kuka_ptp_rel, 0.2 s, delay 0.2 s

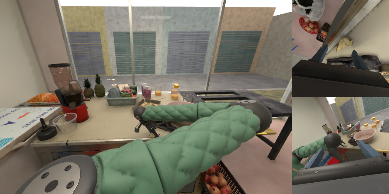R joints 54 37 -28 112 -58 61 -23, 702 -77 1217, -9 99 -7, 97 7 -21, 110. L joints 95 -15 109 126 120 90 -127, 572 571 841, 46 -10 -88, 22 98 0, 76. Torso joints 595. Camera 120 72 1392, 56 73 -38, 79 -61 -1

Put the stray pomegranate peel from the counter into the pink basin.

L: PTP_REL {A1 -0.54, A2 0.75, A3 -0.30, A4 -0.75, A5 -0.68, A6 1.17, A7 -2.25}
L: GRIP(73.0)
